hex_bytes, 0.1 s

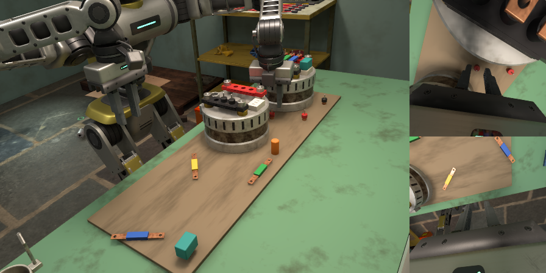R -191 305 621, 0 100 0, -60 0 -80, 30. L 150 437 882, 5 99 11, 93 0 -37, 29. Base. Camera 1338, -5 52 85, 99 10 0

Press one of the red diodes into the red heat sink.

800800800800800800BB57F87FF8627FB7ED7FFBAE800800800
